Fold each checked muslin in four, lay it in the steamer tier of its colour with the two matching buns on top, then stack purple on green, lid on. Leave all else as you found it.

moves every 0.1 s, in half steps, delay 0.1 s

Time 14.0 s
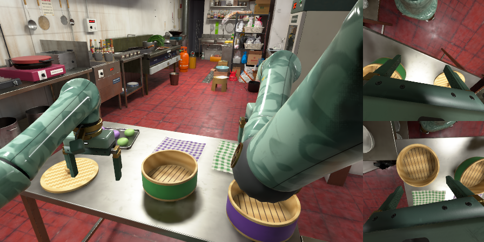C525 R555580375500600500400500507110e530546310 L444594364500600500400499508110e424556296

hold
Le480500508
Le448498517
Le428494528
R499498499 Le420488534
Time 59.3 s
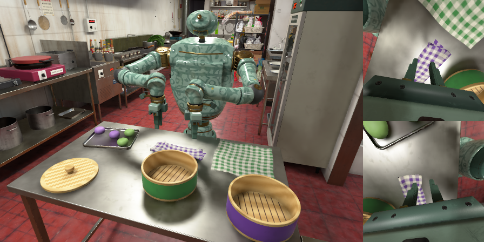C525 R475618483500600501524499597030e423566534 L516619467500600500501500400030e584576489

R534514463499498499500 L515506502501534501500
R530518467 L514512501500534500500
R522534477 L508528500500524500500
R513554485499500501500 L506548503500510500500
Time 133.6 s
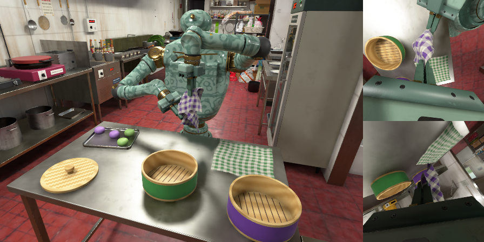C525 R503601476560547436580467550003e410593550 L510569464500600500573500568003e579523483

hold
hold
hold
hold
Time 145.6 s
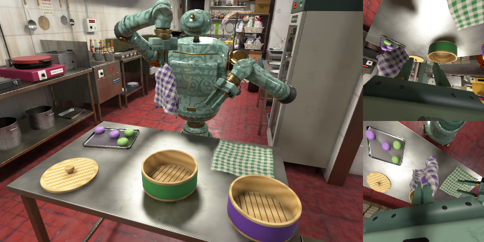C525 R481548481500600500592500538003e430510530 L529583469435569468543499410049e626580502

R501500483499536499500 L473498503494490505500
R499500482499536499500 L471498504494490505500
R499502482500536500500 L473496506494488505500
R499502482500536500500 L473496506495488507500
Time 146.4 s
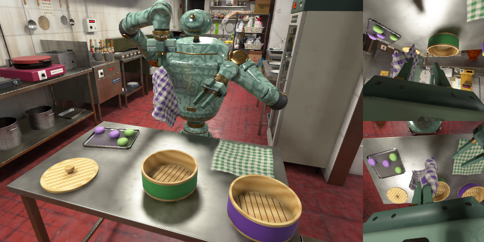C525 R481549472500600500599500485003e437507529 L517582470436560452557497418049e614587497

R499500482500536500500e513506491 L473496506495490507500
R499500482499536499500e509510489 L473496503494490505500
R498502480500536500500e512512489 L473498503494490505500
R498502480500536500500e513510491 L474498504494488505500
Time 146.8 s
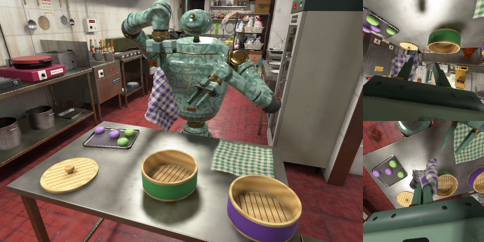C525 R481549468500600500591500458003e440509527 L511582470437555445564496423049e606591496

R499500482500536500500e516506491 L474498504494488505500
R498500483500534500500e515506492 L473496506494490505500
R498502483500534500500e513510491 L473496506494490505500
R499502482499536501500e515510489 L471496504493488507500
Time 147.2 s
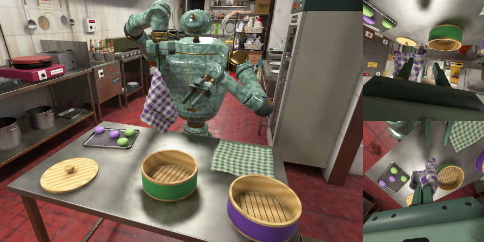C525 R480550464500600500576500436003e444510525 L505581471440550437571496429049e596595495

R499502482499536501500e518508490 L473498503495490507500
R499500482500536500500e519510491 L474498504495490507500
R499500482500536500500e520512490 L476498506494490505500
R499502482500536500500e522512488 L474496504494488505500
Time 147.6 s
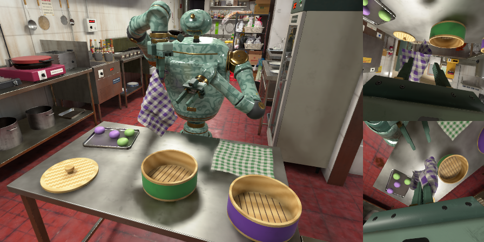C525 R480550460500600500556500417003e448513522 L499581472443544431576497436049e587598496

R499502482499534499500e520508490 L474496504494488505500
R499500482499534499500e523508490 L473496506494490505500
R499500482500536500500e527516489 L473496506493490507500
R498502480500536500500 L474498504494490508500
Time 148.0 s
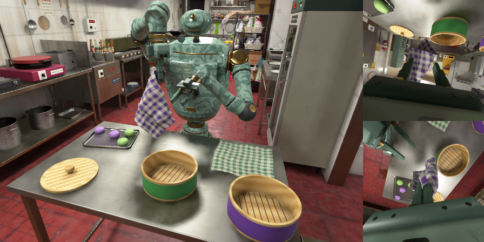C525 R480551455501600500532500405003e453515520 L494580472448539424582498442049e578601497

R499502482500536500500 L476498503495490507500
R499500482499536501500 L476496506494488505500
R498500483499532501500 L477496507494490505500
R499500484500526500500 L480496505496492504500
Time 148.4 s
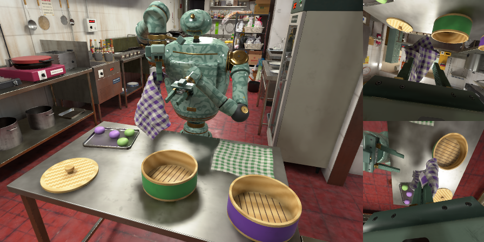C525 R480551451500600499505499400003e462519518 L488580473453533418586499450049e570603500

R500500492500516500500 L489498502
L499500501499498501500
L500500503
hold
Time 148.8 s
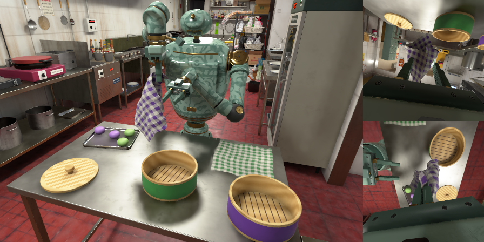C525 R480552449501600500495500400003e468521517 L486580473455531416588500452049e568604501

hold
hold
hold
hold
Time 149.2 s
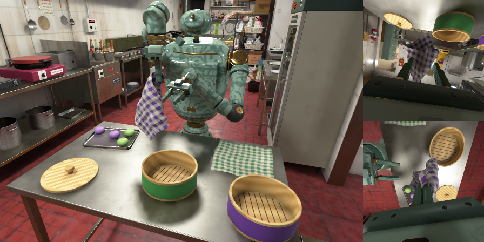C525 R480552449500600499495500400003e468521517 L486580473455531416588500452049e568604501

hold
hold
hold
hold
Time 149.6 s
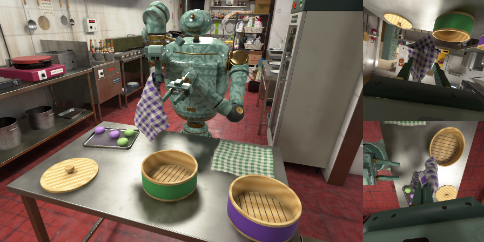C525 R480552449500600499495499400003e468521517 L486580473455531416588500452049e568604501

hold
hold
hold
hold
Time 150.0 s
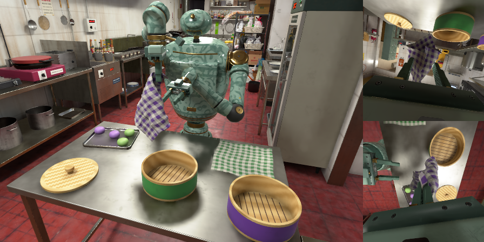C525 R480552449500600499495499400003e468521517 L486580473455531416588500452049e568604501

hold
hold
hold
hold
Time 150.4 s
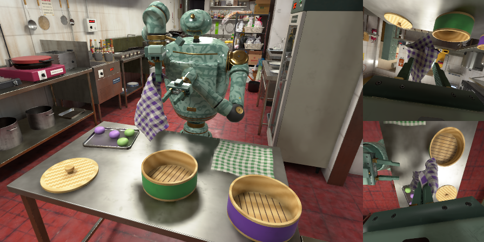C525 R480552449500600499495499400003e468521517 L486580473455531416588500452049e568604501

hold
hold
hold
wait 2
L496510487494498503484
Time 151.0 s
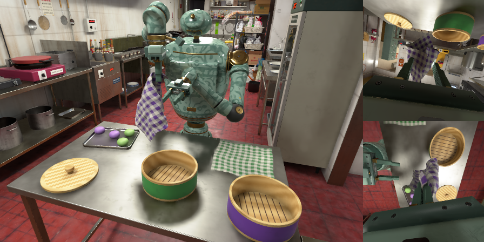C525 R480552449500600499495499400003e468521517 L486580473455531416588500452049e568604501

L490524471487496506500
L486532461482496510500e532482479
L484534458482496510500e525482480
L485528462487496506500e512484486
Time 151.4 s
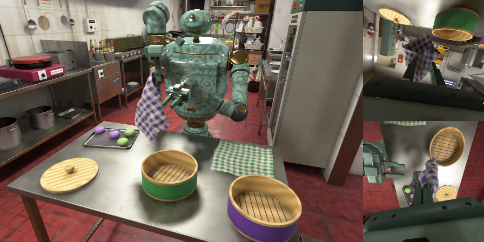C525 R480552449500600499495499400003e468521517 L484585467456520413589500455033e573601497

L485518465491498505500
L487510468
L489506470
L487502471
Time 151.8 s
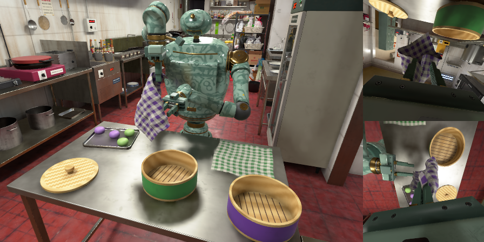C525 R480552449500600499495499400003e468521517 L480589459457514411590500456033e573598495

L487502474
L492500485
hold
hold
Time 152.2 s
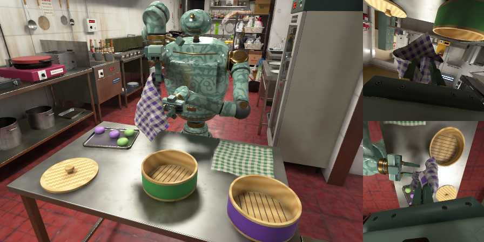C525 R480552449500600499495500400003e468521517 L478589454456514411590500456033e573596494

L501500501500500500466
hold
hold
hold
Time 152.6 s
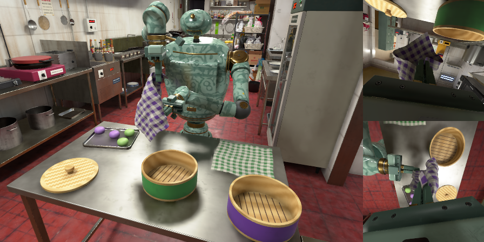C525 R480552449500600499495499400003e468521517 L478590454456514411590500456002e573596494

hold
hold
hold
hold
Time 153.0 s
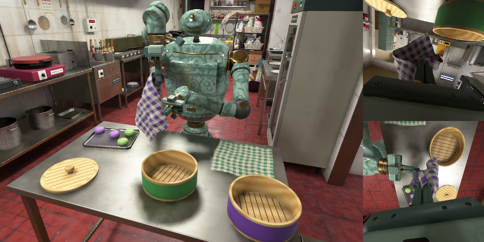C525 R480552449500600499495499400003e468521517 L478590454456514411590500456002e573596494

hold
hold
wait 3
R500500506500488500500 L508496512504506496500e515490492
R501500510500474500500e455496501 L517492525509514492500e530484486
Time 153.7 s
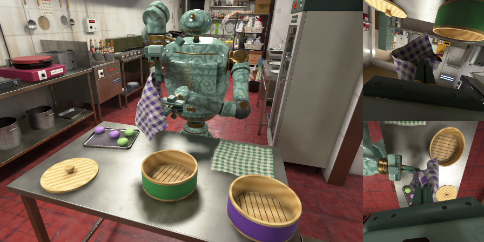C525 R480552449500600500496500400003e465520517 L479590455456515411590500455002e574596493

R499498511500466500500 L523490531513520491500
R499500511500464500500 L525490531516520491500
R501500513501464501500 L527490530516522488500
R499500514500464500500 L525490531516522488500
